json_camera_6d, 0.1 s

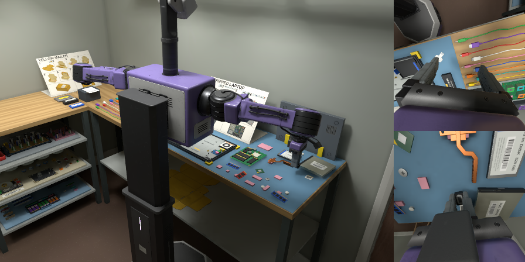R 458 150 1463, 0 89 45, 60 -36 71, 19. L -280 -122 1813, -1 89 45, -37 -42 83, 94. Base. Camera 840, 1 -89 -45
{"right": {"position": [0.458, 0.150, 1.463], "rotation": [-0.799, -0.274, 0.535, 0.601, -0.360, 0.713], "gripper": 0.019}, "left": {"position": [-0.280, -0.122, 1.813], "rotation": [-0.930, 0.157, -0.332, -0.367, -0.421, 0.830], "gripper": 0.094}, "base": [0.000, 0.000, 0.000]}

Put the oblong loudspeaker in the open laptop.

{"right": {"position": [0.391, 0.129, 1.472], "rotation": [-0.789, -0.281, 0.547, 0.615, -0.348, 0.708], "gripper": 0.009}, "left": {"position": [-0.281, -0.122, 1.813], "rotation": [-0.930, 0.158, -0.332, -0.367, -0.420, 0.830], "gripper": 0.094}, "base": [0.000, 0.000, 0.000]}
